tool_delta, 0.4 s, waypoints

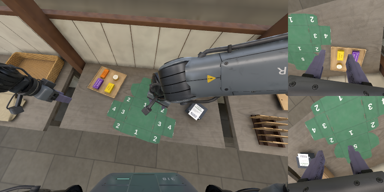R 67 457 139, 2 100 0, -87 2 49, 55. L -396 445 165, 11 99 7, -87 6 49, 49. Base. Head 0 69. Camera 841, 0 93 36, 100 0 0

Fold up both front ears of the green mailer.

R505494513500500513461 L525501507501497514451
